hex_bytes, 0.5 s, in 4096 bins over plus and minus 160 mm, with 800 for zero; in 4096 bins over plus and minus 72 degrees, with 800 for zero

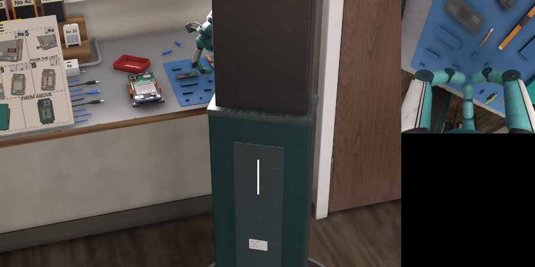R -4 934 1730, -1 100 0, 95 1 32, 13, tips 0 -15 136, 13 8 136, -13 7 137. Base. Camera 979, -3 55 83, 100 5 0

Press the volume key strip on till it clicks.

5F4C8C7ED803804872E89800800800800800800800800800800800800
